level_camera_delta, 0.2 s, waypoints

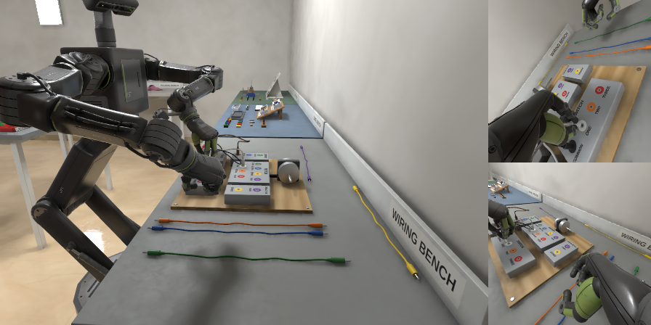R -105 310 689, -19 88 43, 91 -1 42, 15, tips 17 26 106, 17 68 108, 7 44 74, -10 41 66, -21 39 59. L -132 329 985, 8 100 3, -83 5 56, 1, tips 15 -35 124, 24 -49 125, 6 -54 126, -10 -42 56, -22 -42 51. Base. Camera 407, 0 33 94, 100 0 0

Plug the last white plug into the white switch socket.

R500500500500500500500t500500500i500501499m500500500r500500500l500501499 L500505501501500500499t502480493i497508497m499511495r500499499l500500500 B500500500
